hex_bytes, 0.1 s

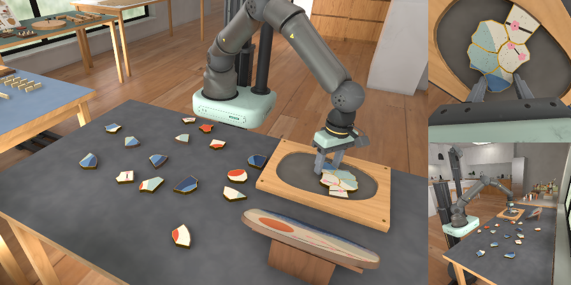R 335 528 665, 0 100 0, -92 0 -38, 53. Base. Camera 1339, 1 56 83, 100 -1 0

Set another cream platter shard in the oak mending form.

7FD8038008007FF80E6E1800800800
